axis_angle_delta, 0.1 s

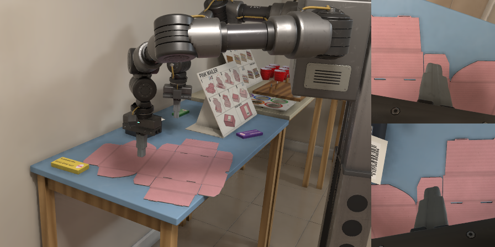R 546 -190 125, 0 0 -100, -98 -17 0, 0. L 559 220 125, 0 0 -100, 97 -24 0, 0. Base. Camera 203 1336 629, 18 -93 -33, -98 -21 5

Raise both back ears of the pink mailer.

right position: -0.1 0.1 -3.2; gripper: 0.0
left position: 0.0 0.0 -3.1; gripper: 0.0
base: 0.0 0.0 0.0
